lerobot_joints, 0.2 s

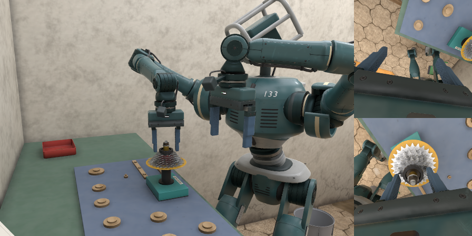R joints -49 137 58 117 -63 76 -163, 386 -171 158, 0 1 -100, 72 -70 -1, 59. L joints 123 26 -102 88 -61 94 -141, 457 94 257, 0 -1 -100, -36 -93 1, 110. Torso joints 322. Base. Camera 1084 428 445, -77 -61 -20, -62 78 0
{"right_j1.pos": -48.7, "right_j2.pos": 137.4, "right_j3.pos": 58.4, "right_j4.pos": 116.9, "right_j5.pos": -63.4, "right_j6.pos": 76.2, "right_j7.pos": -163.2, "right_grip.pos": 54, "left_j1.pos": 123.0, "left_j2.pos": 25.8, "left_j3.pos": -101.5, "left_j4.pos": 88.0, "left_j5.pos": -60.7, "left_j6.pos": 94.2, "left_j7.pos": -140.7, "left_grip.pos": 100, "t1.pos": 322.1, "forward.pos": 0.0, "left.pos": 0.0, "turn_left.pos": 0.0}

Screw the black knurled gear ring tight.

{"right_j1.pos": -48.7, "right_j2.pos": 137.4, "right_j3.pos": 58.4, "right_j4.pos": 116.9, "right_j5.pos": -63.4, "right_j6.pos": 76.2, "right_j7.pos": -163.2, "right_grip.pos": 33, "left_j1.pos": 123.0, "left_j2.pos": 25.9, "left_j3.pos": -101.5, "left_j4.pos": 88.0, "left_j5.pos": -60.7, "left_j6.pos": 94.2, "left_j7.pos": -140.7, "left_grip.pos": 100, "t1.pos": 322.1, "forward.pos": 0.1, "left.pos": 0.1, "turn_left.pos": 0.0}
